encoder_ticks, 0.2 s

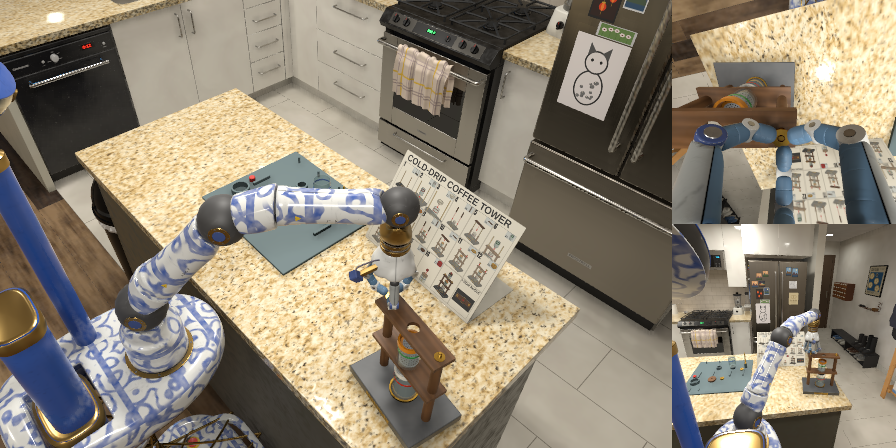R joints 43 34 0 56 0 90 -92, 458 -366 280, 1 1 -100, 65 76 1, 15, tips 0 -18 133, 12 6 132, -13 7 132. Torso joints 590. Base. Camera -105 -838 1163, 48 55 -68, 75 -66 0
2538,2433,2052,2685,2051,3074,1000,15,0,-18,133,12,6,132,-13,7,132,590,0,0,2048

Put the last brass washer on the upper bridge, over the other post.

2538,2433,2052,2685,2051,3074,1000,0,0,-15,131,7,4,129,-8,5,129,590,0,0,2048
